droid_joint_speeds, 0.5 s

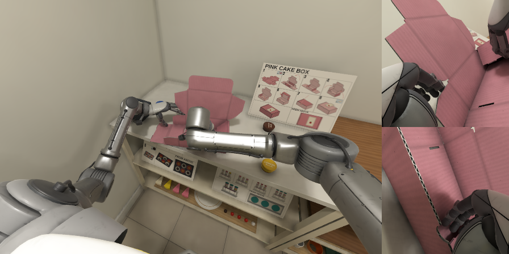R joints 77 8 -84 92 44 -95 62, 578 135 897, 2 -48 -88, 87 44 -22, 72, tips 11 7 134, 25 95 136, 7 95 135, -11 95 131. L joints 16 32 17 98 80 -72 -43, 652 378 906, 35 -39 -85, -62 59 -52, 98, tips 10 2 134, 25 -112 135, 7 -113 135, -12 -113 131. Torso joints 730. Base. Head 25 43. Camera 128 37 1434, 66 30 -69, 42 -91 0

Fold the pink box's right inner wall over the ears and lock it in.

[0.01, -0.04, -0.03, -0.07, 0.04, 0.01, -0.09, 0.47, 0.001, 0.030, -0.001, -0.001, -0.015, 0.000, 0.000, -0.009, -0.001, 0.000, -0.004, 0.000, 0.00, 0.00, 0.00, 0.00, 0.00, 0.00, 0.00, 0.05, 0.000, 0.000, 0.000, -0.002, 0.012, 0.003, 0.000, 0.000, 0.000, 0.000, 0.000, 0.000, 0.000, 0.000, 0.000, 0.000, 0.00, 0.00]
